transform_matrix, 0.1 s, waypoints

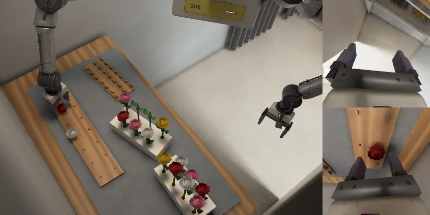R 324 -597 917, 0 0 -100, 91 -41 0, 61. L 253 338 956, 31 -14 -94, -42 -91 0, 94. Base. Camera 1001 1 2131, -53 -10 -84, -22 98 2
right matrix: 0.410 0.912 0.000 0.324 0.912 -0.410 0.003 -0.597 0.002 -0.001 -1.000 0.917; gripper: 0.061
left matrix: 0.853 -0.422 0.305 0.253 -0.397 -0.906 -0.143 0.338 0.337 0.001 -0.941 0.956; gripper: 0.094
base: 0.000 0.000 0.000

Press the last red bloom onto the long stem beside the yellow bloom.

right matrix: 0.401 0.916 -0.003 0.325 0.916 -0.401 -0.002 -0.597 -0.003 -0.002 -1.000 0.917
left matrix: 0.854 -0.420 0.307 0.253 -0.395 -0.908 -0.142 0.338 0.338 0.000 -0.941 0.956
base: 0.000 0.000 0.001
